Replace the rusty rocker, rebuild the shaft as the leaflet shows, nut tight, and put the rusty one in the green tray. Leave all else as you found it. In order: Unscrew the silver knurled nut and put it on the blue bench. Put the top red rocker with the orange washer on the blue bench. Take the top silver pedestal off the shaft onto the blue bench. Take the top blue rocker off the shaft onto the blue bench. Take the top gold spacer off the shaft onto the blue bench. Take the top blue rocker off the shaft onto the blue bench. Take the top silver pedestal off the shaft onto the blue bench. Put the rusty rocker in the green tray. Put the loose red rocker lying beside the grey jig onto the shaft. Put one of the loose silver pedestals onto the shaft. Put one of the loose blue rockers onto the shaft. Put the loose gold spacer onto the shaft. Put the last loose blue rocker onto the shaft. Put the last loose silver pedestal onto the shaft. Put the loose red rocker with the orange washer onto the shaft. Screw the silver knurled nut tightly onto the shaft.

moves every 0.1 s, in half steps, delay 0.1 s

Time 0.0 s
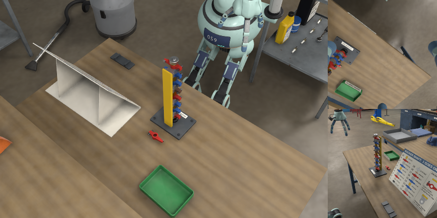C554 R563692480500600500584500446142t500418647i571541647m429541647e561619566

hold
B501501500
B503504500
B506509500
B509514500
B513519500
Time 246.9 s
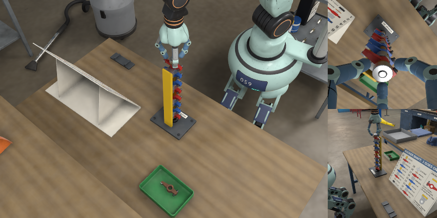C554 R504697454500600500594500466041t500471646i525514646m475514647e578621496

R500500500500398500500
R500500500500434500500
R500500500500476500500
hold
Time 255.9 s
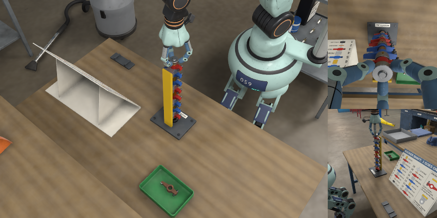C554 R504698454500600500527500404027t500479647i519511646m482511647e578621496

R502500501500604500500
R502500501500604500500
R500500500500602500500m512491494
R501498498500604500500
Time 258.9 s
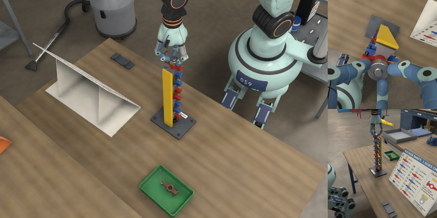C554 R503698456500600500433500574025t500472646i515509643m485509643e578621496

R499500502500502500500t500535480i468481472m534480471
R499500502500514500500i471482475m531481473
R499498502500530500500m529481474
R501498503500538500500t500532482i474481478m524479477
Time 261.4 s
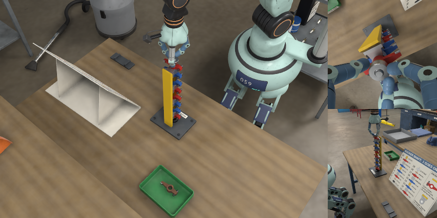C554 R504698455500600500515500599028t500469646i516509642m493516641e578621496

Rt500492500i527515503m465510502
Ri512507502m484501502
Ri502501501m497498501
Rt500500501i496499501m504496501
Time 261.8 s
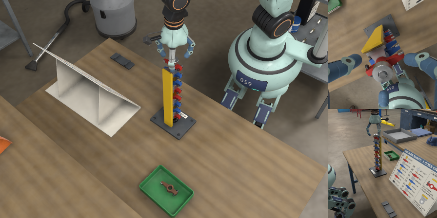C554 R504698454500600500515500599076t500457646i541523646m459526646e578621495

R500496500t500493500i503503500m497501500
R500480500t500486500i511507500m490506500
R500460500t500487500i511506500
R507450505m493504500
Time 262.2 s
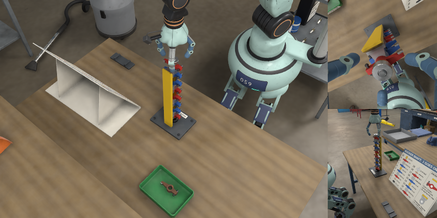C554 R504697454500600500515500599081t500451646i542525647m458524646e578621496

R517448511
R538458522
R555472534
R565484542
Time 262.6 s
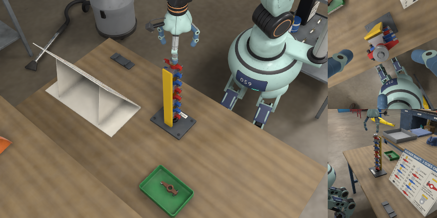C554 R508686457500600500515500599097t500443647i549528647m451528647e584619499

R567490543500500500500
R569492543
R567492543
R560492538
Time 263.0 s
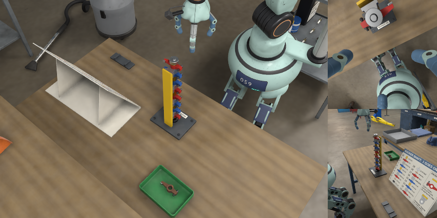C554 R522684466499600499515501599097t500443647i549528647m451528647e599616507

R552492532
R531496519
hold
hold
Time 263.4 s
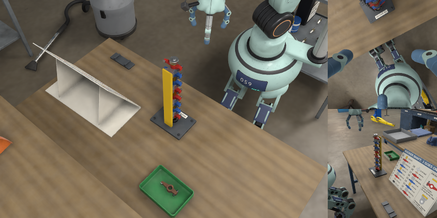C554 R533682473499600499515501599097t500443647i549528647m451528647e610616512

R498500499
hold
hold
hold
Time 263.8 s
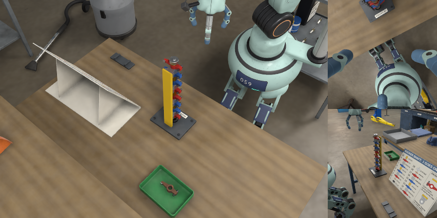C554 R533682473500600500515500599097t500443647i549528647m451528647e610616512

hold
hold
hold
hold
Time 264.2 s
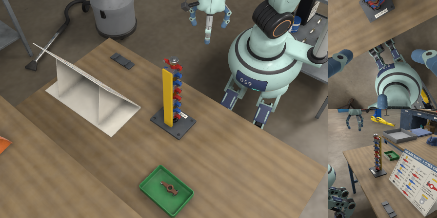C554 R533682473500600500515500599097t500443647i549528647m451528647e610616512

hold
hold
hold
hold
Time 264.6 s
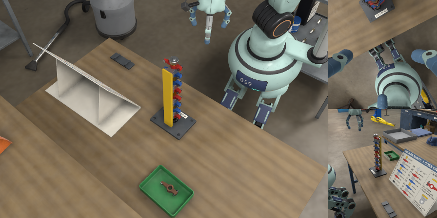C554 R533682473500600500515500599097t500443647i549528647m451528647e610616512

done
